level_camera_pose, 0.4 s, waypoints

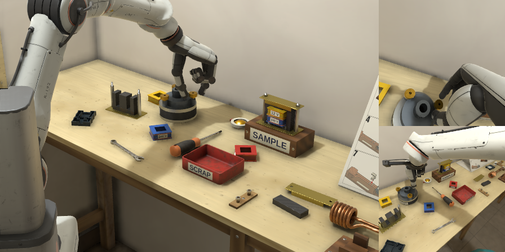R 15 710 1716, -1 100 1, 89 0 46, 18, tips 22 39 176, 21 95 178, 9 61 105, -14 57 93, -31 56 84. Base. Camera 799, 0 43 90, 100 -1 0
R504678679499600501589500546018t500500500i500500500m500500500r500500500l500500500 B500500500

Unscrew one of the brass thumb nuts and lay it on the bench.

R504678679500600501595499533018i500498500m500500501l501499501
